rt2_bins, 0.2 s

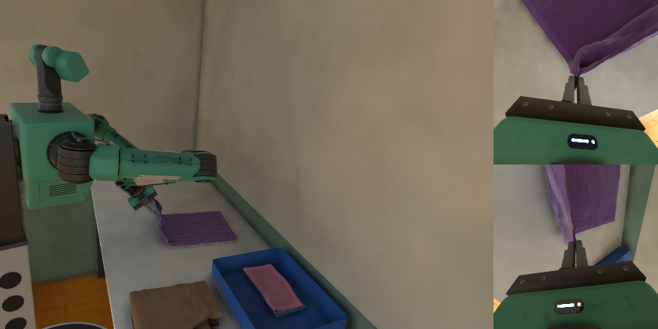R 421 -46 161, 58 -13 -81, 79 -17 59, 4. L 501 184 112, 24 -6 -97, -89 -42 -19, 6. Base. Camera -173 -1333 889, 61 73 -32, 79 -61 11

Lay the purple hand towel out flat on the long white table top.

0 108 132 107 128 124 128 241 111 132 112 128 131 129 240 128 128 128
